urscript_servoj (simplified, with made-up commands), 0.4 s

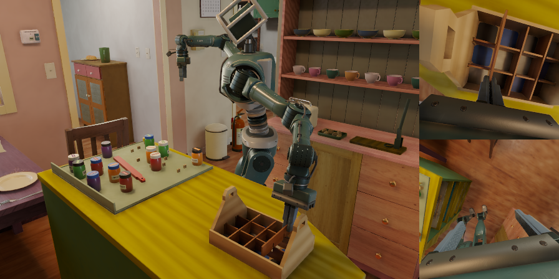R joints 139 62 -124 110 -67 93 -138, 399 -310 301, 0 0 -100, 0 -100 0, 110. L joints 113 135 -98 53 78 -76 -28, -83 797 66, 12 17 -98, 80 -59 0, 3. Torso joints 476. Base. Camera 54 1612 624, 9 -93 -34, -100 -10 -1
right: servoj([2.4207, 1.0833, -2.1563, 1.9134, -1.1641, 1.6296, -2.4133])
right: rq_move(0)
left: servoj([1.9637, 2.3537, -1.7048, 0.9185, 1.3582, -1.3320, -0.4890])
left: rq_move(249)
set_torso([0.476])
set_base([0.000, 0.000, 0.0000])

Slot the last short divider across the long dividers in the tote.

left: servoj([1.9660, 2.3537, -1.7072, 0.9171, 1.3577, -1.3302, -0.4899])
left: rq_move(219)
set_base([0.000, 0.000, 0.0001])
